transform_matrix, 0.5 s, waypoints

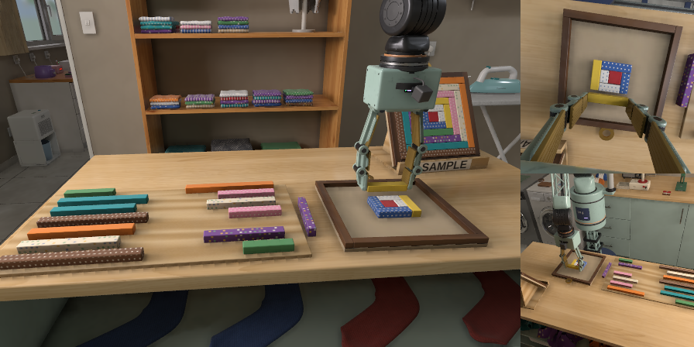R 773 223 56, 0 0 -100, 3 100 0, 88. Base. Camera 105 560 371, 91 -7 -40, -8 -100 0
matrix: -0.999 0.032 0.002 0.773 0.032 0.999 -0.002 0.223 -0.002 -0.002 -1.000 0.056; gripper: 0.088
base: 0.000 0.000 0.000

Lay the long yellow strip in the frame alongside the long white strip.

matrix: -0.999 0.032 0.004 0.770 0.032 0.999 0.000 0.223 -0.004 0.000 -1.000 0.035; gripper: 0.080
